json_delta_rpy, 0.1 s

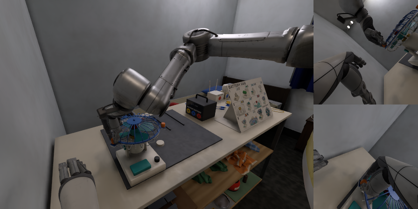R 596 102 202, 0 0 -100, 100 -5 0, 3, tips 17 38 133, 17 64 135, 7 49 67, -11 47 60. L 544 257 156, 81 -3 -59, -56 28 -78, 104, tips 9 10 133, 25 -112 135, 7 -113 135, -11 -113 131. Base. Camera 210 315 507, 60 -69 -39, -76 -65 -1

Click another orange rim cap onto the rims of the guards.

{"right": {"position": {"x": -0.2, "y": -0.3, "z": -4.5}, "grip": 0.00}}
